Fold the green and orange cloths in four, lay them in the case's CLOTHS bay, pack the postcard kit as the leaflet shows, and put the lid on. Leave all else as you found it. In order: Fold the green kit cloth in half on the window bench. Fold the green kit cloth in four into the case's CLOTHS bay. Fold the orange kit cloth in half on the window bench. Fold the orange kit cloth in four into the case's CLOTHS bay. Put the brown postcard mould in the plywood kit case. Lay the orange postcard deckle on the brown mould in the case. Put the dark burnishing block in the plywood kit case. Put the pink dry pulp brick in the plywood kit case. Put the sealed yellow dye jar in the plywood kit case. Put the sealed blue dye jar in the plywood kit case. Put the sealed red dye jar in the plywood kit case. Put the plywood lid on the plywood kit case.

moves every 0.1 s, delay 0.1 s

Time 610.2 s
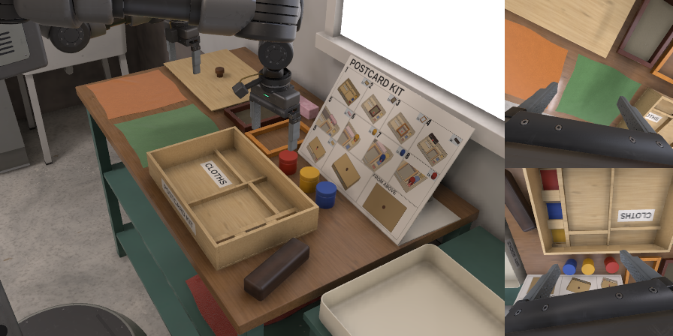C536 R511663502500600500434500575110e504569448 L449668607500600500566500425110e382624568

hold
L500499501
L502495504503503499500
L505488509507507498500
L508480514512512497500
L511471518517517496500
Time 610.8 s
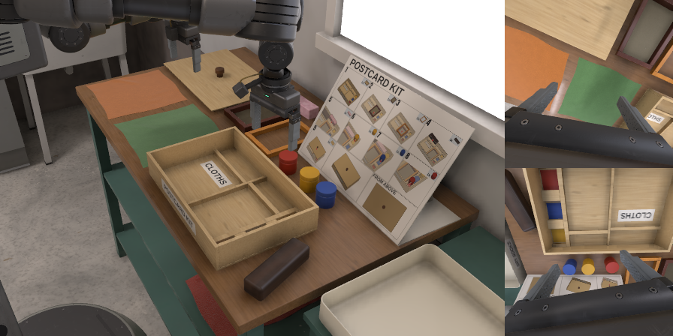C536 R511664502500600500434500575110e504569448 L450666609502600505563503422110e381624569

L515463519522522494500
L519454516527527494500
L523448510531532494500
L526446503534535494500
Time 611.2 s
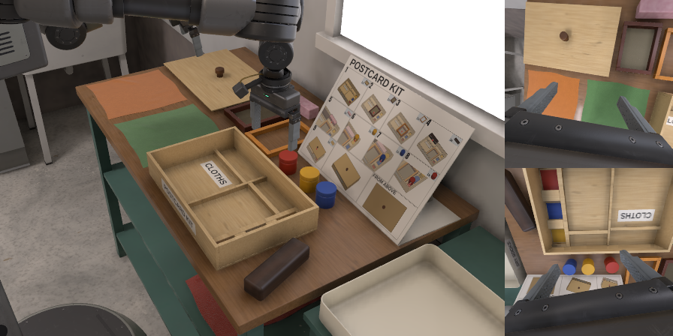C536 R511664502500600500434500575110e504569448 L456651616514594532538525411110e377623576

L527451494533537494500e485487534
L526459487530537495500e485480539
L522472483525537496500e483473544
L515489484519535498500e479467547
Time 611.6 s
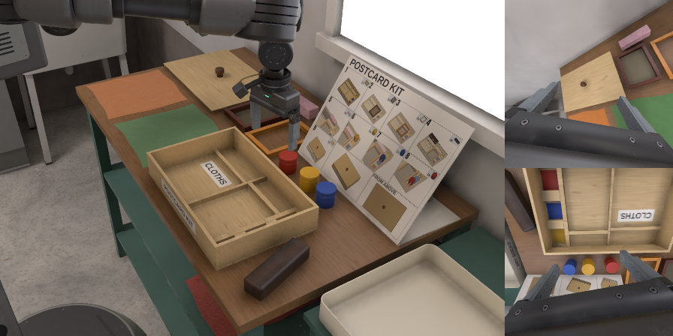C536 R511664502500600500434500575110e504569448 L466631614544570557497564423110e371618590

L502506488512533502500e476463547
L485522495505529508500e473460545
L465536503499525514500e470457542
L446545511495520519500e467455538
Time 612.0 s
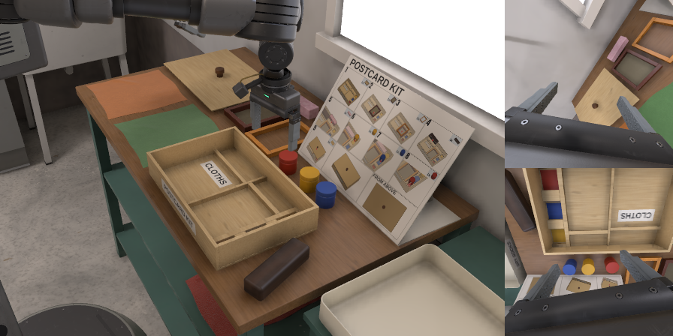C536 R511664502500600500434500575110e504569448 L468632609567560544465577447110e362603609

L429548518491513523500e465455533
L415545523489507526500e464458527
L406540524487502527500e464461522
L400533523486497527500e463464518
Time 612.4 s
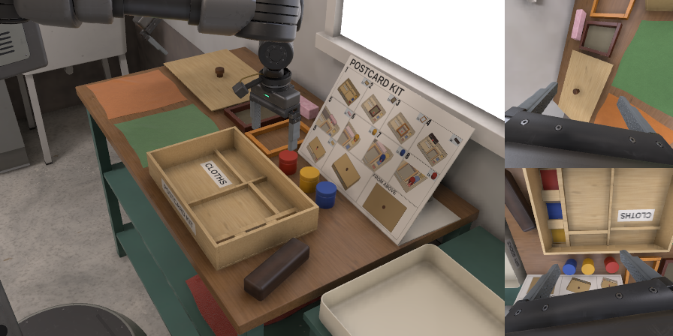C536 R511663502500600500434500575110e504569448 L441650615552582524434557452110e347586623

L402524519487493525500e467468513
L410516514488491523500e471473509
L422510509489490520500e476478506
L435505505490491516500e479482504
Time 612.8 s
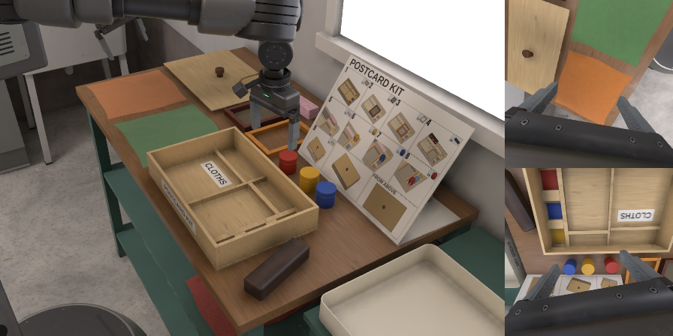C536 R511663502500600500434500575110e504569448 L401662622520597510423522440110e332573629

L451502502492493512500e485489502
L469500501495495508500e491493501
L485499501498497505500
hold
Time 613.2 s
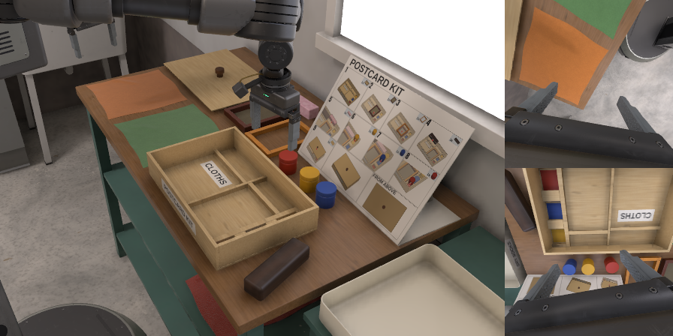C536 R511663502500600500434500575110e504569448 L380663623502600500428502431110e325568630

hold
hold
hold
R491493506500493500460 L506494493500499499460
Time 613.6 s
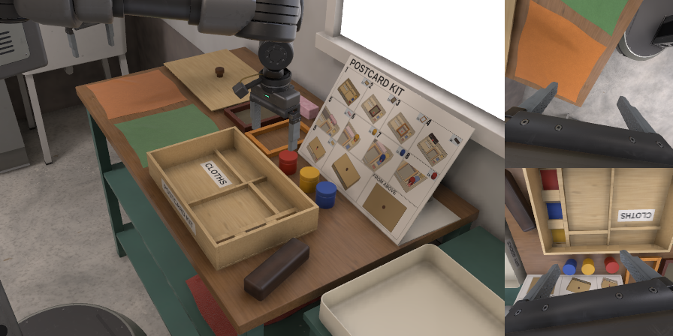C536 R511664502500600500434500575110e504569448 L379663623500600500428500430110e325567630

R482488512500485500460 L513489485500499499460
R478485515500481500460 L517486481500500500460
R478486514500481500460 L516486481500500501460e521491500
R479486515500481500460e499485516 L516486482500500500460e522486500
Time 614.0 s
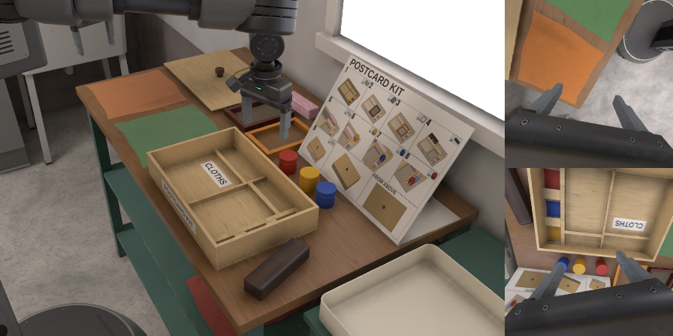C536 R505660506500600500422500563089e504567451 L383659619500600500429500430086e329566630

R478486515500481500465e499481519 L516485482500500500468e521485499
R478484515500481500500e498482518 L516485482e520483499
R478485515500481500500e497487517 L516486481e522483498
R479486515500481500500e496485518 L516486482e522486497
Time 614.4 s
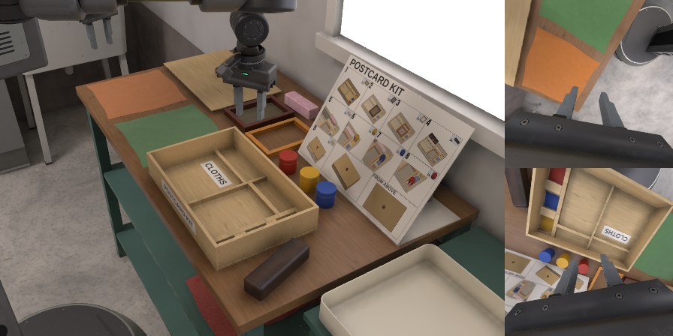C536 R496654512500600500408500539040e504560458 L390653611500600500429500429040e338560630

R478485515500481501500e496480520 L517486481e523485496
R479485515500482501500e494481521 L516486481e522482495
R479486514500482500500 L515486482e521484495
R478486515500481500500 L516485482e521488494
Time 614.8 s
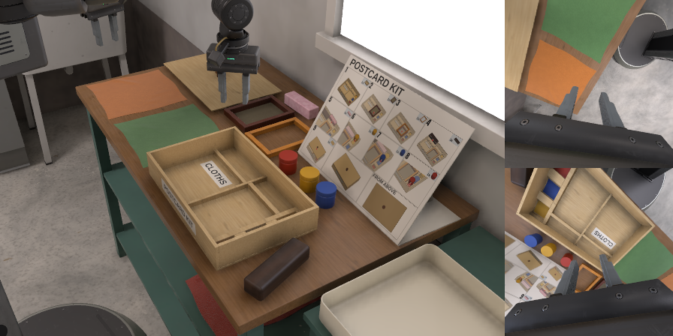C536 R487648519500600500401500513040e502553465 L396648604500600500429500429040e347554628

R477485515500481500500 L516486482e520491494
R478484515500481500500e491481521 L516485482e521484492
R479486514500481500500e489477522 L516487481e522480491
R479486515500481500500e488479522 L516486481e522481490
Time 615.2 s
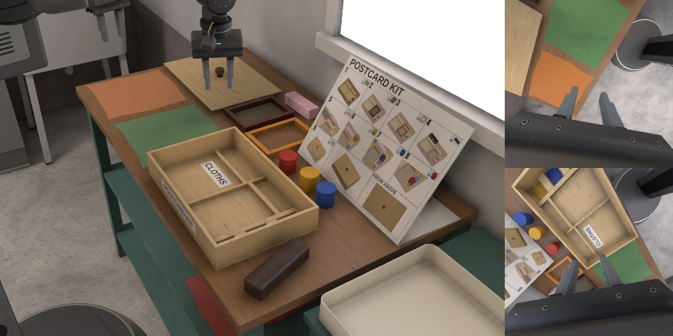C536 R478642525500600500401500486040e499548473 L403642596500600500429500429040e356548625

R478485515500482500500 L516486481e519486491
R478486515500482500500 L516486482
R478486515500481500500 L516486482
R478485515500481500500 L516485482e519483488
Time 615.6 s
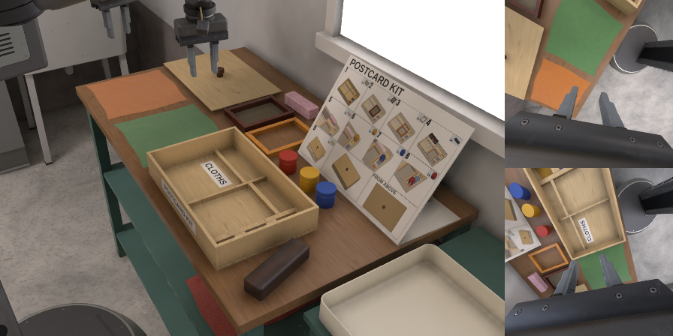C536 R469636531500600500408500460040e494541482 L410636589500600500429500429040e365542621

R479485514500482501500 L515486482e519479486
R479485514500482500500 L516486482e518481486
R479487513500482500500 L515487482e516489488
R487491509500489500500 L510491489e509493493
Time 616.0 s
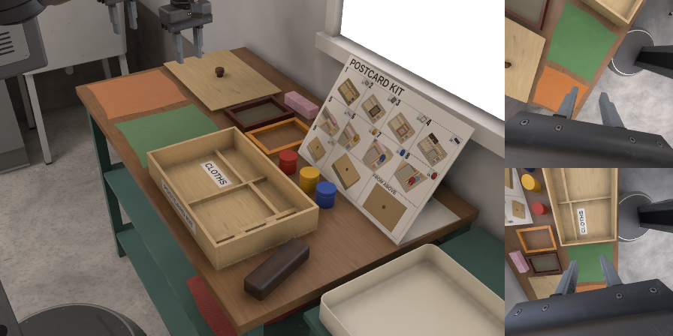C536 R460630537500600500422500437040e489536489 L416630581500600500429500429040e373535615

R495497504
L500500500
R500500500500500500500
hold
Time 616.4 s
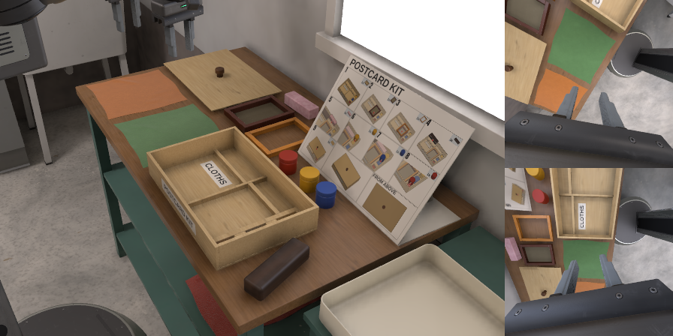C536 R457628539500600500429500430040e486534492 L419628579500600500429500429040e376534613

R500501499 L500501500
R500505500e500504500 L500505500e499505501
R500511500e500510500 L500511500e498511501
R500517500e500517500 L500517500e498517501
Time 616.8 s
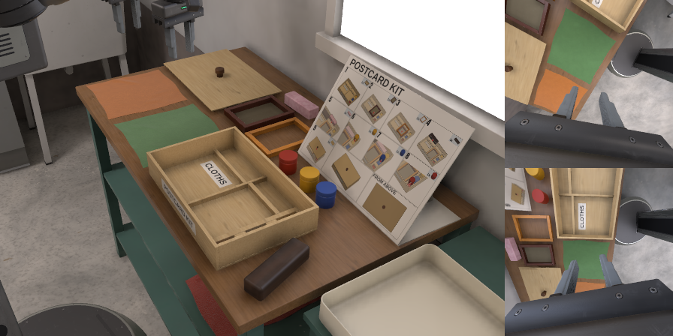C536 R457629539500600500429500430040e486535492 L419629578500600500429500429040e376534613

R500522500e500522500 L500522500e499521501
R500526500e501526501 L500526500e500525501
R500528500e501526501 L500528499e500526501
R500526500e500525501 L500526500500500499500e500525501
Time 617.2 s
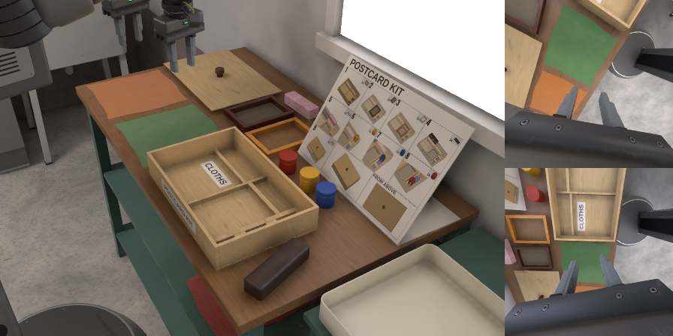C536 R457639539500600500429500430040e486543492 L419639578500600500429500429040e376543613

R500522500e500522500 L500522500e499522501
R500520500e500521500 L500520500e499521500
R500521500e500521500 L500521499e500522500
R500520500e500521500 L500521499e500521500
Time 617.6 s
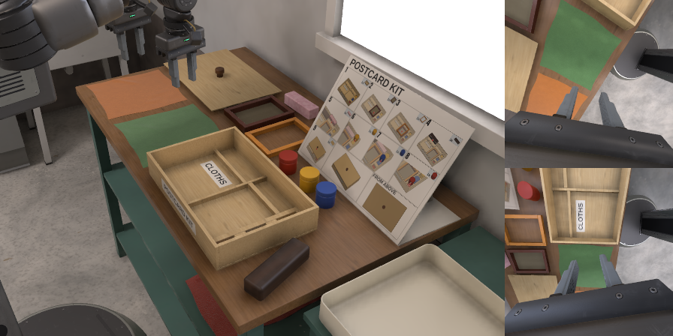C536 R457648539500600500429500430040e487553492 L419648579501600500429501429040e376553613

R500521500e500521500 L500521500e500521500
R500520500e500520500 L500520500e500520500
R500520500e500520500 L499519500e500520500
R500519500e500520500 L499519500e500519500
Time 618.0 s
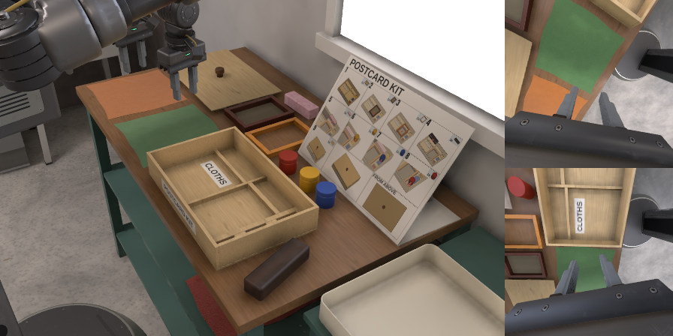C536 R457657539500600500429500430040e486562492 L419657578501600500429501429040e376561613

R500519499e500519500 L500519500e500519500
R500519500e500519500 L500519500e500520500
R500519500e500519500 L500519499e500519500
R500518500e500519500 L500519500e500519500
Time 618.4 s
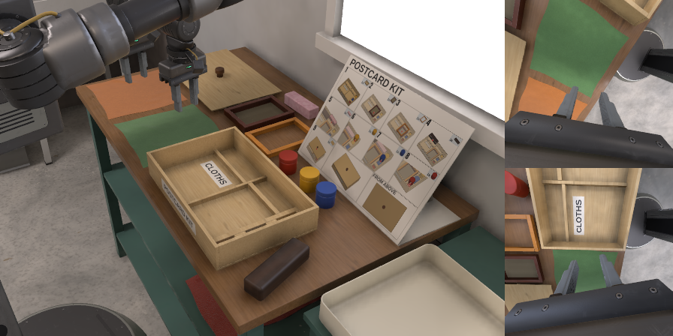C536 R457665539500600500429500430040e487570492 L419665578501600500429501429040e376569613

R500517500e500518500 L500518500e500518500
R500518500e500518500 L500517500e500518500
R499518500e500518500 L500518499e500518500
R499515500e499516499 L500515500e499516499
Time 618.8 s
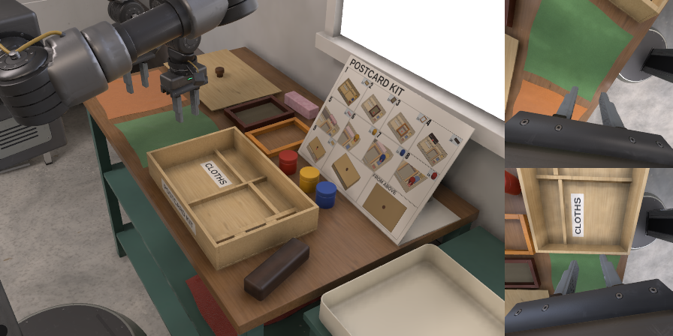C536 R457673539500600500429500430040e487577492 L419673578501600500429501429040e376577613

R500510500e499512498 L500510500e498512499
L500504500
hold
hold
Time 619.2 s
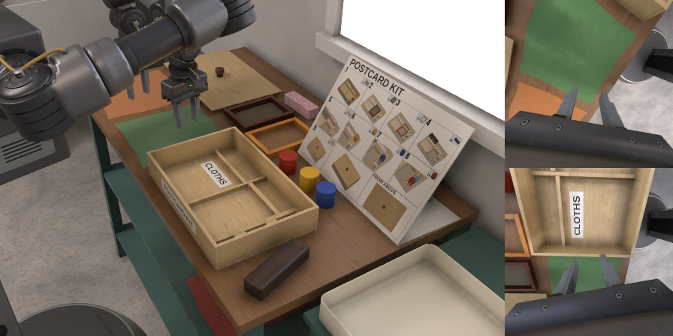C536 R457676539500600500429500430040e486582492 L419676578501600500429501429040e375582613

hold
hold
R500501500
B500500502
B500500508
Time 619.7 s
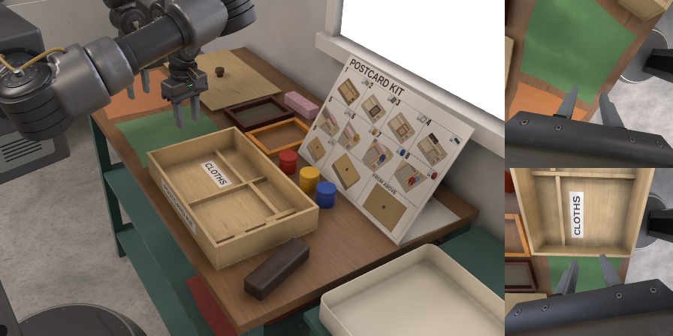C536 R457676539500600500429500430040e486582492 L419676578501600500429501429040e375582613

B500500516
B500500525
L498501501 B500500534
R499500501 B500500543
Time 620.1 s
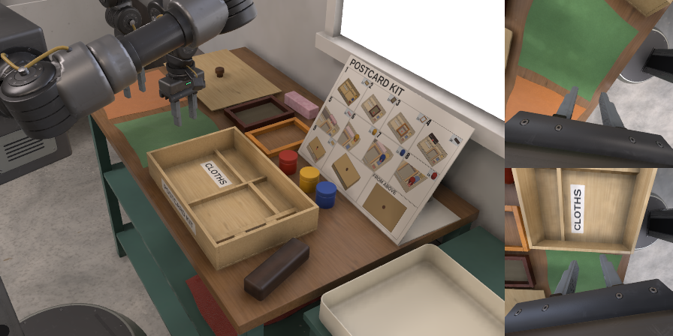C536 R455676543500600500432500427040e486582497 L415676581501600500432501427040e369582614

B500500550
B500500556
R499500500500499500500 L499499500 B500500563
B500500568
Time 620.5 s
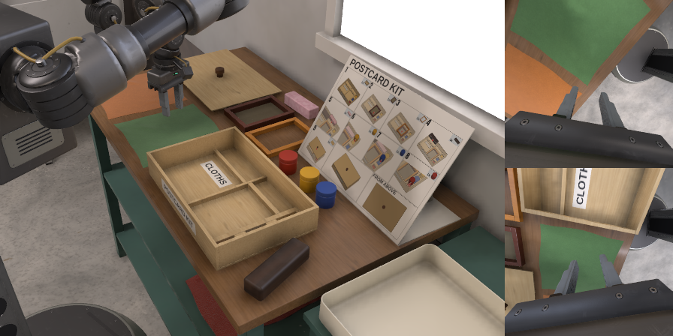C536 R444676557500600500442500418040e481582515 L399677588501600500443501418040e350582615

B500500573
R499500500 B500500579
L499500500 B500500581
B500500583
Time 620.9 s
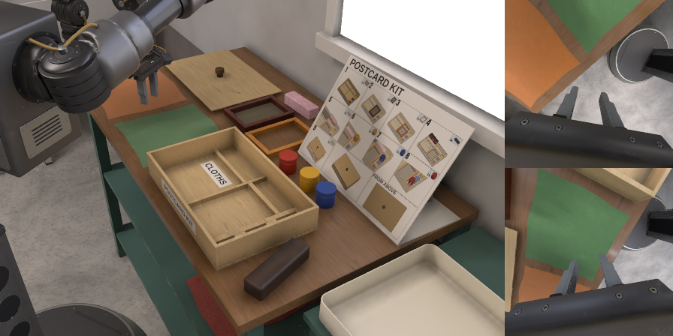C536 R424676574500600500462500408040e470582541 L374676595501600500462501408040e320582610

B500500585
B500500587
B500500585
B500500584
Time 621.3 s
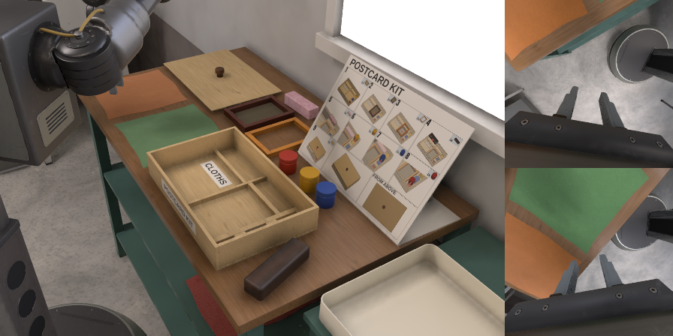C536 R398676588500600500486500401040e450583567 L344676596501600500486501401040e288582598

B500500583
B500500579
B500500575
B500500570
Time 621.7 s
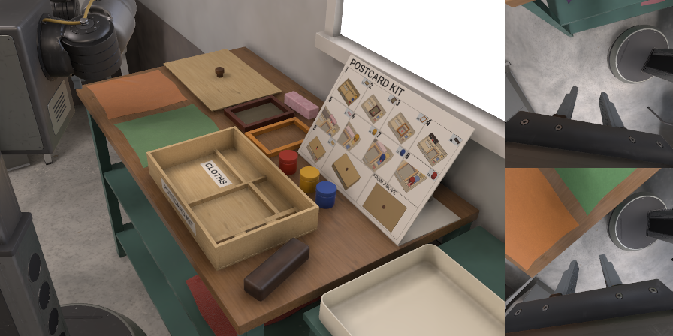C536 R370676595500600500510500400040e425583587 L315676590500600501510501400040e261582578

B500500565
B500500558
L501500500 B500500552
B500500544
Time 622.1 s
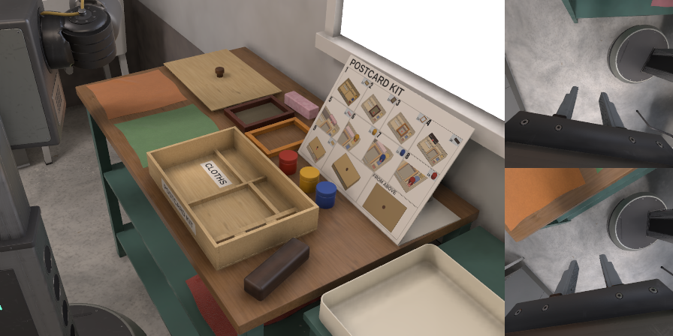C536 R347676596500600500529500404040e403583599 L294676580500600501528501404040e243582558

B500500537
R501500500 B500500528
L501500501 B500500519
R502500500 B500500510
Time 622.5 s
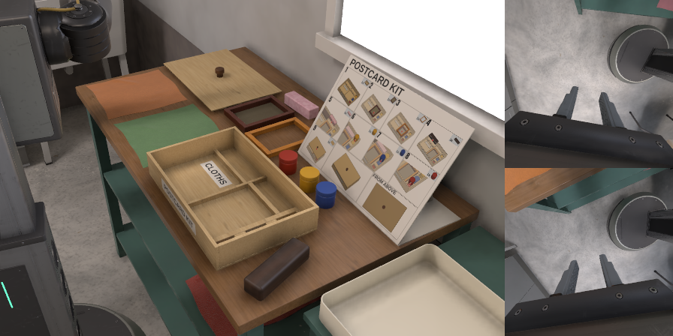C536 R333676594500600500539500408040e388582603 L283676573500600501539501408040e234582545

R502500501500501500500 L502500501 B503500503
B513500500
B528500499
B542500499
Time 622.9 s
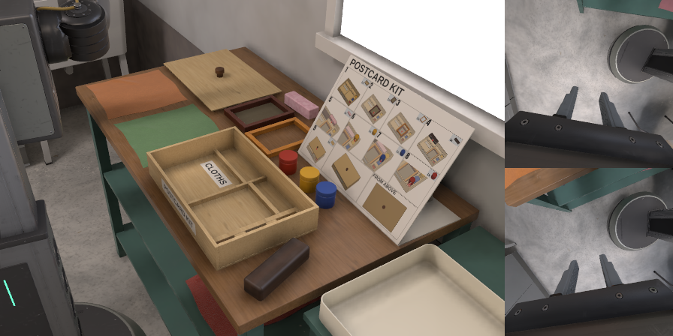C536 R331676595500600501540501408040e386583606 L281676573500600501541501409040e233582545

B553500499
B558500500
R500500500 B562500500
B561500500
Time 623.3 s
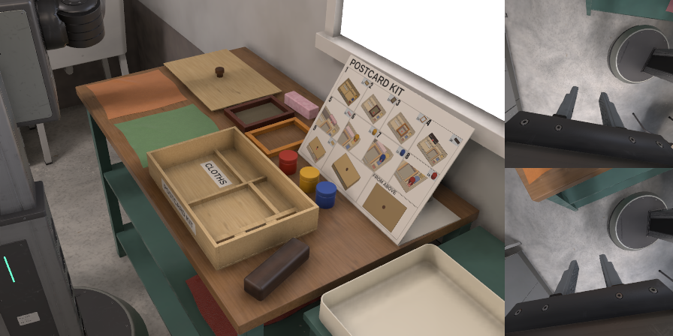C536 R324677615500600500540500408040e379583625 L273677593500600501541500409040e226582564

B555500499
B545500499
B533500500
L501497496500500500500 B519500500
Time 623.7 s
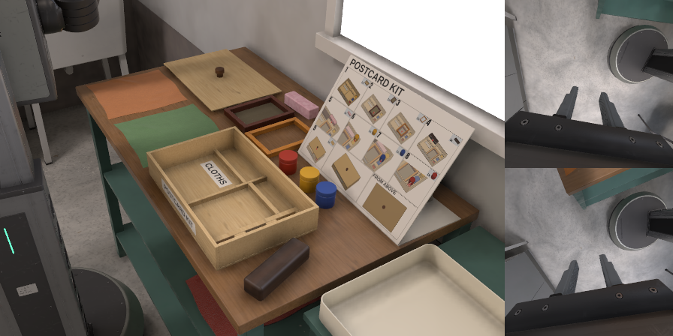C536 R316677637500600500540500408040e371583646 L265677615500600500540500409040e218582586

B506500498
B500500494
B499500487
B500500478
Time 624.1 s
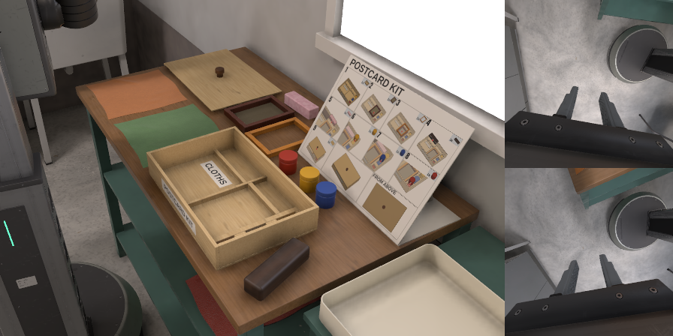C536 R315676641500600500539500408040e370583651 L264676619500600500540500408040e216582591

R501501502 L501501503 B500500471
L502501502 B500500464
B500500457
R501499499 B500500450
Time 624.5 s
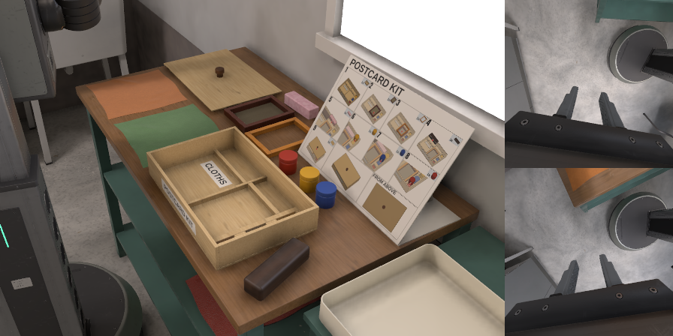C536 R324677642500600500532500405040e380582648 L272677625500600500533500405040e222582601

B500500445
B500500440
R501500500 B500500433
L501500500 B500500429
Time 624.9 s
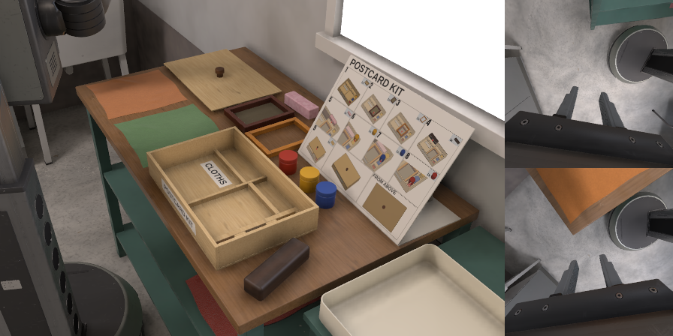C536 R343676643500600500517500401040e399582639 L290676634500600500517500402040e236582618

B500500425
B500500421
B500500418
B500500417
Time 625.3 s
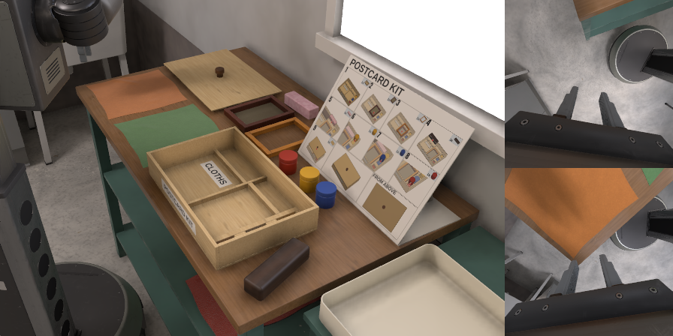C536 R370676638500600500495500400040e424582623 L315677641500600500495500400040e259582638

B500500414
B500500414
B500500411
R501500499 B500500413
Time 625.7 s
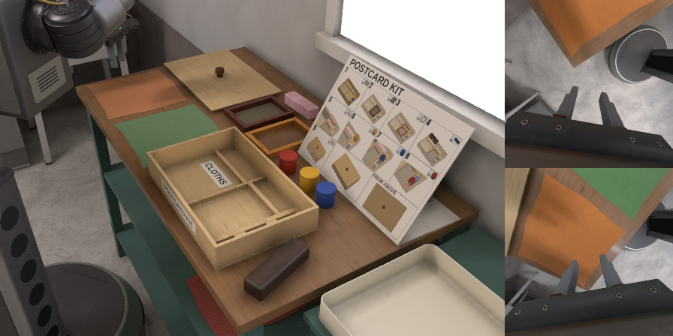C536 R397676627500600500470500405040e446582599 L345677643500600500471500404040e290582653

B500500413
B500500414
B500500417
B500500419
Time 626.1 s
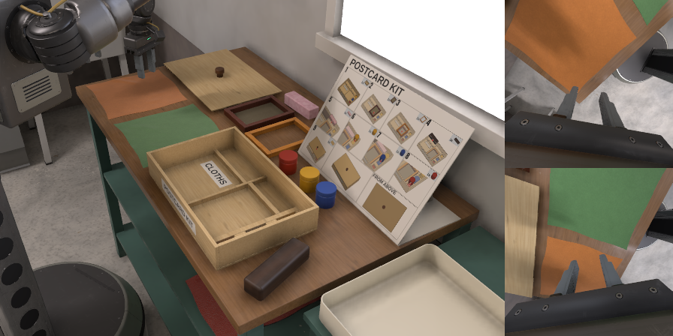C536 R422676608500600500447500415040e462582569 L375677637500600500448500415040e324582661

B500500424
B500500427
B500500432
R499500501 B500500437
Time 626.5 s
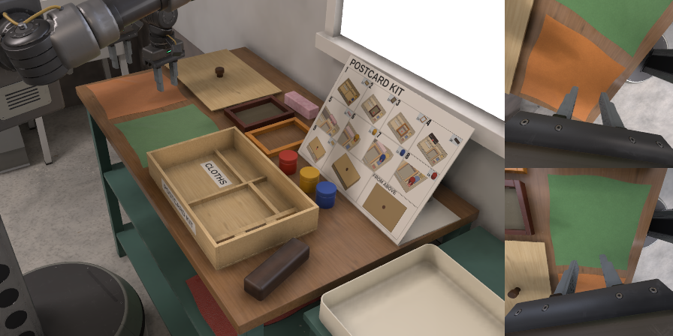C536 R439676587500600500430500429040e469583540 L400677626500600500430500428040e356582660

B500500443
B500500448
B500500454
B500500462
